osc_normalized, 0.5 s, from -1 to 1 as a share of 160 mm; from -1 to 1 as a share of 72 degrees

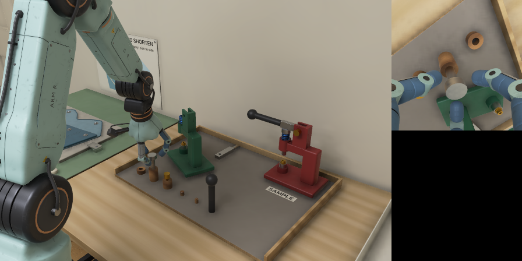R 397 112 97, 25 10 -96, 91 33 26, 41, tips 0 -28 147, 25 14 147, -25 14 147. Base. Camera -285 -564 653, 71 54 -45, 59 -81 -3

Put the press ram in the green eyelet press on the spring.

[0.000, 0.000, 0.000, 0.000, 0.000, 0.000, 0.70, 0.000, 0.059, 0.000, -0.043, -0.020, 0.000, 0.036, -0.022, 0.000, 0.000, 0.000, 0.000]
